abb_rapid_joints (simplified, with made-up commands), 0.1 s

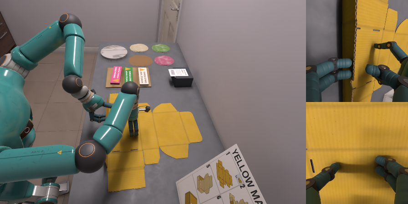R joints 119 39 -71 76 -92 94 -24, 591 -31 819, 4 -1 -100, -6 -100 1, 73, tips 0 -45 145, 12 45 146, -12 45 146. L joints 151 48 -102 123 -99 69 104, 481 4 871, 49 -4 -87, 87 -7 49, 24, tips 0 24 130, 12 -17 129, -12 -17 129. Torso joints 315. Base. Camera 495 -587 1537, 23 68 -69, 97 -25 8
T_ROB_R: MoveAbsJ [118.8,39.4,-70.5,76.1,-91.7,94.0,-23.9], v10, fine, tool0;
T_ROB_R: g_MoveTo 73.4;
T_ROB_R: Set_thumb [0.0,-45.4,145.3];
T_ROB_R: Set_index [11.5,44.6,146.4];
T_ROB_R: Set_middle [-11.5,45.5,145.5];
T_ROB_L: MoveAbsJ [151.2,47.8,-102.3,122.5,-98.8,69.3,104.0], v10, fine, tool0;
T_ROB_L: g_MoveTo 23.9;
T_ROB_L: Set_thumb [0.0,23.8,129.7];
T_ROB_L: Set_index [11.5,-17.1,128.6];
T_ROB_L: Set_middle [-11.5,-17.2,128.6];
Set_torso [315.2];
Set_base [0.0,0.0,0.0];

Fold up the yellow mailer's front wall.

T_ROB_R: MoveAbsJ [117.6,39.3,-71.0,76.4,-92.0,93.1,-23.8], v100, fine, tool0;
T_ROB_R: g_MoveTo 72.1;
T_ROB_R: Set_thumb [0.0,-44.5,145.3];
T_ROB_R: Set_index [11.5,43.6,146.5];
T_ROB_R: Set_middle [-11.5,44.0,146.7];
T_ROB_L: MoveAbsJ [148.6,50.4,-103.3,118.5,-98.4,67.6,96.9], v200, fine, tool0;
T_ROB_L: g_MoveTo 25.2;
T_ROB_L: Set_thumb [0.0,23.8,129.3];
T_ROB_L: Set_index [11.5,-18.5,129.6];
T_ROB_L: Set_middle [-11.5,-18.7,130.0];
Set_base [-0.2,0.1,0.0];
